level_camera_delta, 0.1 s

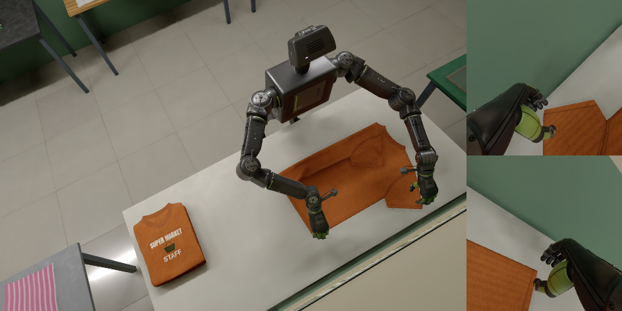R 241 1391 306, -1 100 0, 33 0 -94, 39, tips 15 19 124, 21 73 125, 4 74 125, -12 73 121, -28 75 109. L 704 1393 440, -1 100 -1, -27 0 96, 44, tips 15 -15 125, 21 -74 126, 4 -73 126, -13 -73 121, -28 -75 109. Base. Camera 1479, -10 89 45, 99 12 0

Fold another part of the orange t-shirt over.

R497513504501495499495t500508498i500497499m500500500r500500500l500500500 L500513499500503500493t500494499i500502500m500501500r500500500l500500500 B500500500
